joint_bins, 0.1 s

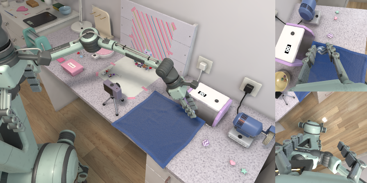R joints 161 36 -106 101 -29 107 -113, 314 -112 430, 0 0 -100, 0 -100 0, 116. L joints 104 21 -109 57 99 -51 17, 832 106 135, 55 -20 -81, -34 -94 0, 35. Torso joints 283. Camera 573 -453 834, 2 70 -72, 100 -3 0

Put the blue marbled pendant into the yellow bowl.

128 128 128 128 128 128 128 255 128 135 132 125 131 121 117 51 128
